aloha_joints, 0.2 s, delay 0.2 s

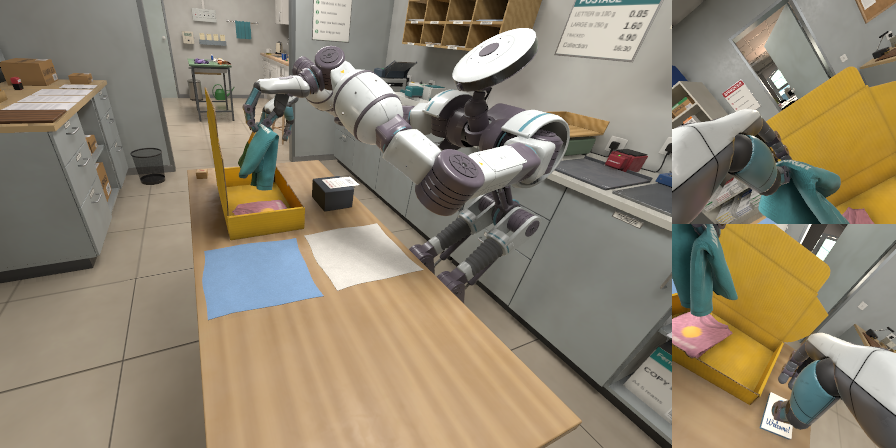R joints 108 59 -49 108 64 -89 39, 779 -329 178, 1 0 -100, 100 1 1, 31, tips 22 32 153, 30 84 155, 6 84 155. L joints 125 20 -65 94 32 -89 61, 902 -47 293, 43 1 -90, -90 -1 -43, 0, tips 20 -51 151, 30 -70 155, 6 -69 154. Torso joints 286. Base. Camera 1065 842 525, -37 -77 -52, -92 39 7
[2.174, 0.353, -1.126, 1.648, 0.559, -1.554, 1.059, 0.00, 0.020, -0.051, 0.151, 0.030, -0.070, 0.155, 0.006, -0.069, 0.154, 1.893, 1.029, -0.849, 1.888, 1.112, -1.559, 0.685, 0.26, 0.022, 0.032, 0.153, 0.030, 0.084, 0.155, 0.006, 0.084, 0.155, 0.286, 0.000, 0.000, 0.000]

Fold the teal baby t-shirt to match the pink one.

[2.174, 0.353, -1.126, 1.647, 0.559, -1.554, 1.059, 0.00, 0.024, -0.069, 0.144, 0.029, -0.055, 0.148, 0.006, -0.063, 0.151, 1.893, 1.029, -0.849, 1.887, 1.112, -1.559, 0.685, 0.26, 0.022, 0.033, 0.153, 0.030, 0.084, 0.155, 0.006, 0.084, 0.155, 0.286, 0.000, 0.000, 0.000]
